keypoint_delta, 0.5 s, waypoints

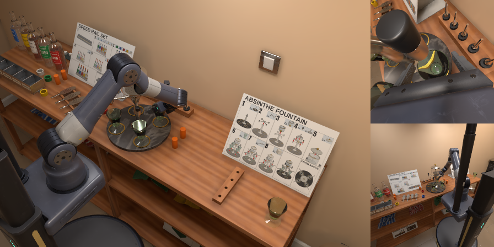R -128 1171 1285, -45 71 54, 77 0 64, 96. Base. Camera 1290, 0 71 71, 100 0 0

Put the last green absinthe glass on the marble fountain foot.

R555444448498505460468505489 B500500500
